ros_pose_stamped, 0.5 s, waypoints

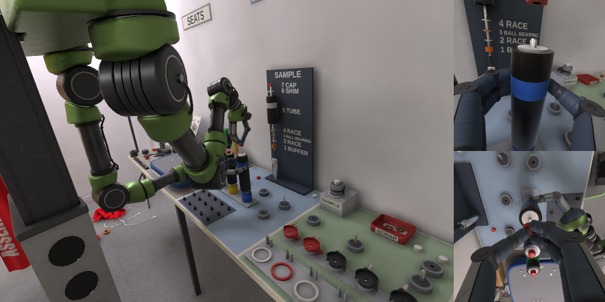R 569 43 304, 0 0 -100, -99 12 0, 0, tips 0 -9 144, 12 8 147, -12 8 147. L 566 44 191, 87 -50 0, -50 -87 -1, 41, tips 0 29 144, 12 -29 145, -12 -29 146. Base. Camera -128 -654 624, 62 71 -34, 72 -69 -12
right_pose: {position: {x: 0.5686, y: 0.0428, z: 0.3037}, orientation: {x: -0.663, y: 0.749, z: -0.002, w: 0.000}}
right_gripper: {position: 0.0005}
right_thumb: {thumb_x: 0.0000, thumb_y: -0.0093, thumb_z: 0.1444}
right_index: {index_x: 0.0115, index_y: 0.0084, index_z: 0.1466}
right_middle: {middle_x: -0.0115, middle_y: 0.0081, middle_z: 0.1468}
left_pose: {position: {x: 0.5655, y: 0.0437, z: 0.1907}, orientation: {x: 0.683, y: -0.184, z: 0.683, w: 0.179}}
left_gripper: {position: 0.0414}
left_thumb: {thumb_x: 0.0000, thumb_y: 0.0293, thumb_z: 0.1444}
left_index: {index_x: 0.0115, index_y: -0.0293, index_z: 0.1455}
left_middle: {middle_x: -0.0115, middle_y: -0.0292, middle_z: 0.1456}
base: {forward: 0.0000, left: 0.0000, turn_left: 0.000}

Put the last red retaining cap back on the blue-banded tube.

right_pose: {position: {x: 0.5671, y: 0.0442, z: 0.2597}, orientation: {x: -0.662, y: 0.750, z: -0.001, w: -0.001}}
right_gripper: {position: 0.0000}
right_thumb: {thumb_x: 0.0000, thumb_y: 0.0190, thumb_z: 0.1261}
right_index: {index_x: 0.0115, index_y: -0.0159, index_z: 0.1332}
right_middle: {middle_x: -0.0115, middle_y: -0.0163, middle_z: 0.1335}
left_pose: {position: {x: 0.5658, y: 0.0435, z: 0.1897}, orientation: {x: 0.683, y: -0.181, z: 0.684, w: 0.181}}
left_gripper: {position: 0.0270}
left_thumb: {thumb_x: 0.0000, thumb_y: -0.0094, thumb_z: 0.1257}
left_index: {index_x: 0.0115, index_y: 0.0021, index_z: 0.1343}
left_middle: {middle_x: -0.0115, middle_y: 0.0032, middle_z: 0.1342}
base: {forward: -0.0005, left: 0.0004, turn_left: 0.000}
